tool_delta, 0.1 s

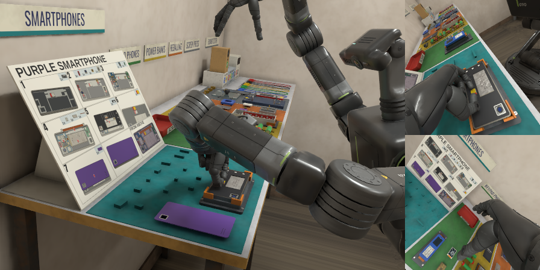R 107 45 1028, 0 100 0, -100 0 3, 96, tips 15 -12 123, 21 106 124, 4 106 125, -13 107 122, -28 104 102. L 79 365 733, 20 98 -2, -25 3 -97, 4, tips 17 -33 107, 18 -59 109, 6 -44 68, -10 -42 61, -21 -41 55. Base. Camera 386, 3 32 95, 100 -9 0

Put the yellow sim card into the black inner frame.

R500500500 L500500500500500500504t500503500i500496500m500500500r500500500l500500500 B500500500
